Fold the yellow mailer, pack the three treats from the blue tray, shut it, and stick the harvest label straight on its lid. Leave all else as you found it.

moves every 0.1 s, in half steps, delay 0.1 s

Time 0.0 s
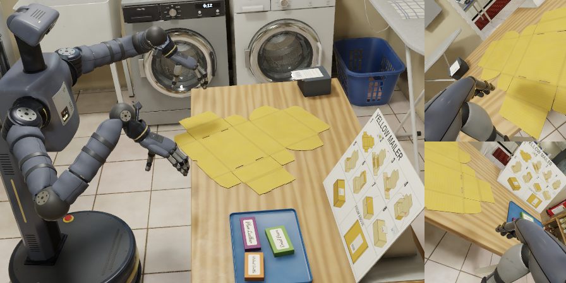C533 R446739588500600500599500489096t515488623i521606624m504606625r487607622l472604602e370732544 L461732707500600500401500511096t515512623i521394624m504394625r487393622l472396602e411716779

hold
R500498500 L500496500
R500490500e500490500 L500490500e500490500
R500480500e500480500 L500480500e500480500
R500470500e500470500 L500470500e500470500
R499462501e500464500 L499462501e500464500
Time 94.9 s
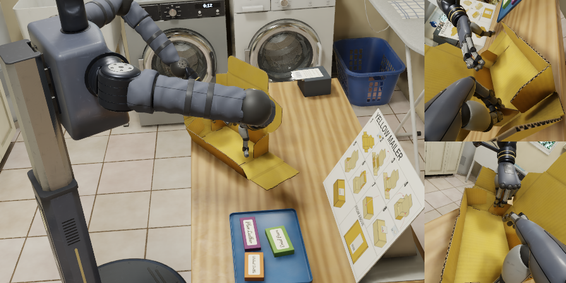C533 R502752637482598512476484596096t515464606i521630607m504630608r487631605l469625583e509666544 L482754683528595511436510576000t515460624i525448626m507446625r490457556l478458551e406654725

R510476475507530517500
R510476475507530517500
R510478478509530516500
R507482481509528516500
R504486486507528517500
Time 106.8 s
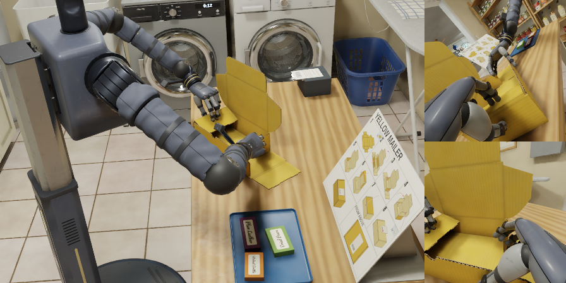C533 R506753631475569568582477553082t515493625i521590626m506590625r486588622l472586609e488693513 L479751679526590465445544571038t515478624i524427625m506426626r490460566l479461560e395670727

L501512499518500514500t500496500i500499500
L501514499523500517500
L501516501523500517500t500497500
L501514501519500515500t500497500
L500512503516500512500i500499500
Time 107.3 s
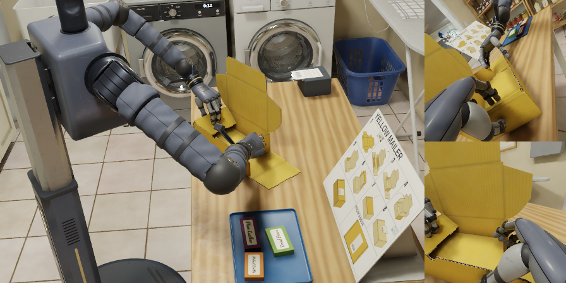C533 R506753631475569568582477553082t515493625i521590626m506590625r486588622l472586609e488693513 L479754679517596477442529576034t515475624i524426625m506426626r490460566l479461560e403662726

L498510504515500511500t500497500
L498510504511500509500
L499510501509500508500t500497500
L497510503508500506500
Lt500498500
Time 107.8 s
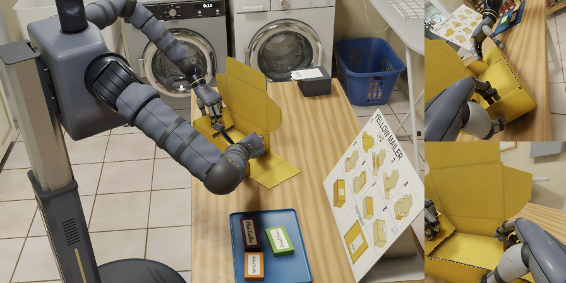C533 R506753631475569568582477553082t515493625i521590626m506590625r486588622l472586609e488693514 L478756680508599491439512579031t515470624i524425625m506426626r490460565l479461560e410655723

L497512503501500504500t500498500
hold
Lt500498500i499499500
hold
Lt500498500
hold
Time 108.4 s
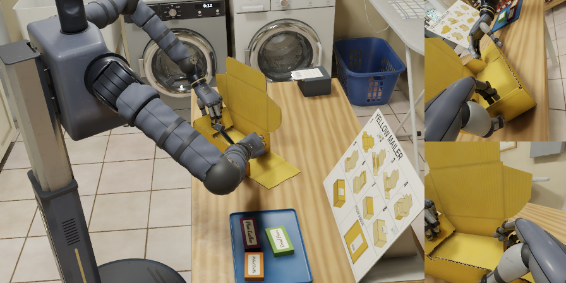C533 R506753631475569568582477553082t515493625i521590626m506590625r486588622l472586609e488693514 L478756680506600494439509579028t516467624i523424625m506425626r490459565l479461560e412653723

L499512501502500506500t499498500
L500512497512500513500
L500512497520500520500t500498500
L502510496524500521500t500498500e559464458
L502510493524500521500t500501500m500502499e546484465
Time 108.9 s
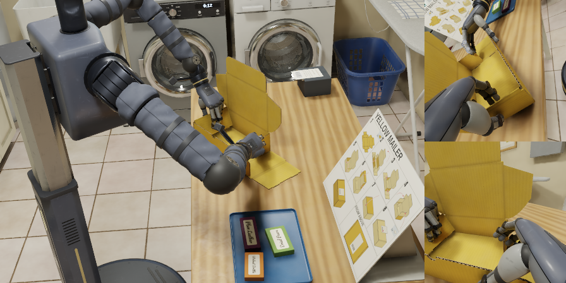C533 R505753631475569568582477553082t515493625i521590626m506590625r486588622l472586609e488693514 L478756681497600505439494579025t515465624i523424625m506425626r490460563l479461560e420646718

L500512494526500523500t500497499i500502500m500504499r500500501l500499499e545492463
L500512497527500524500t501495498i500503500m500504499r500499498l501500497e545496460
L501514499526500523500m500505499r500500497l501500497e541500461
L501514499520500517500l501500497e533506468
L500514500511500509500t501494498i500501500r500500497l500500497
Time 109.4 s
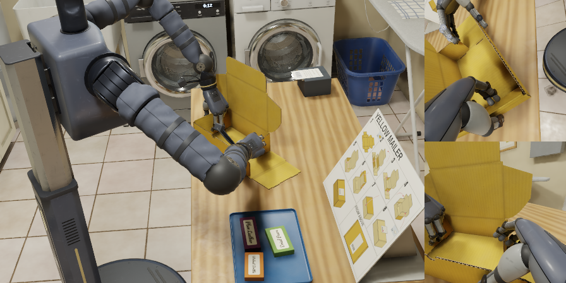C533 R506753631475569568582477553082t515493625i521590626m506590625r486587622l472586609e488693513 L478757680479594528443465575024t515465624i523426625m506426624r490459562l479461557e431642708

L499514501504500504500t501492498i500501500m500505500
Lr500500497l500499498
Li500501500r500499497l501499498
hold
Ll500499498
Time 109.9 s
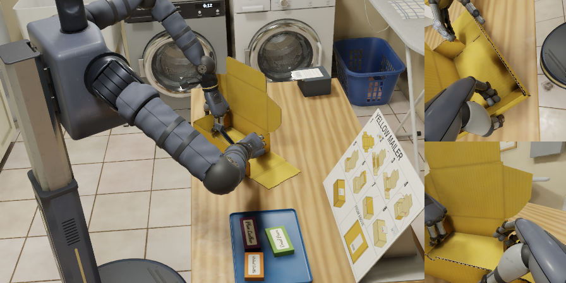C533 R506753631475569568582477553082t515493625i521590626m506590625r486588622l472586609e488693514 L479758680478593530444462574023t515465624i523427625m507428624r490459558l479460553e433643706

Lt501486495i500503499m499506499r499499500
Lt501485495i500504499m499507499r499499501l500499500e501506499
L497508503t501484494l500500501e495514507
L497506503497500500500i500504499m500508498r500500502l500500502e483514517
L497506503495498497500t502483494m500509498e480514520
L499506501496498498500i499505499e485514516
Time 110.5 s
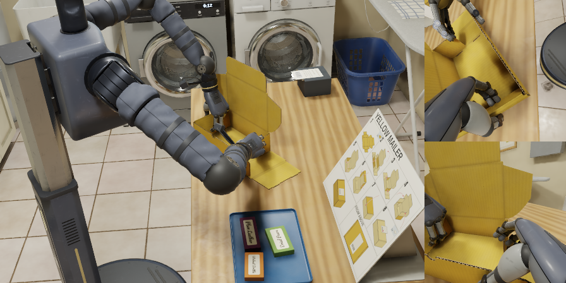C533 R506753631475569568582477553082t515493625i521590626m506590625r486588622l472586609e488693513 L478758680478593530444463574021t515464623i523429624m506428624r490458558l478459553e431644708

L499504501497500500500t502483493m499511497
Lt502482493i499506499r500500499
Lt502482493i499507499m499512496l501500499
Lt503481492m500513496
Lt503480492i499508499
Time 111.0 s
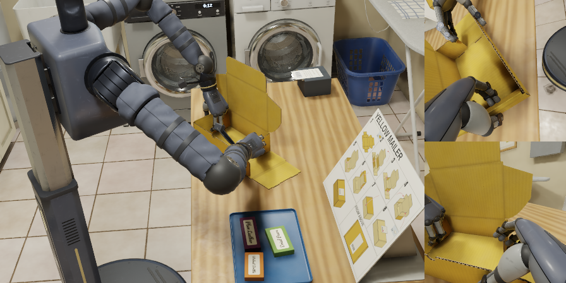C533 R506753631475569568582477553082t515493625i521590626m506590625r486587622l472586609e488693513 L478758680480594527443466575019t515462623i523429624m506428625r490458559l478459554e429646711

Lt503479491r500500499
L499504499503500503500t502480492r500499498l500500499
L499502499501500501500t502486495i500504499m499509497l500499498e496506504
L497496500489500494500t501490497i500502499m499507498r500499498e465526533
L497490503475500484500t501493498i500501500m499506499
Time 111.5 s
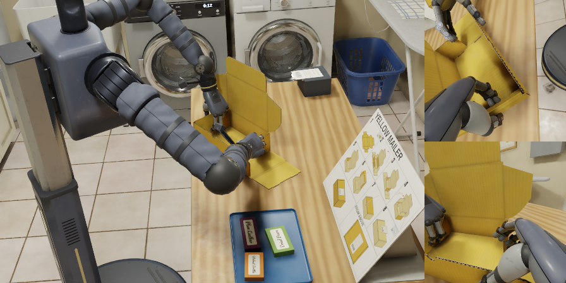C533 R506753631475569568582477553082t515493625i521590626m506590625r486587622l472586609e488693513 L478758680480594528443465575018t515462623i523430625m507428625r490457557l478459552e429646711

L497492505471500480500t501495499i500499500m500504499
L497500505470500478500t501497499
L498508504471500480500
L498516504476500482500t500496499
L498524504485498489500m500502500r500501501l500500501
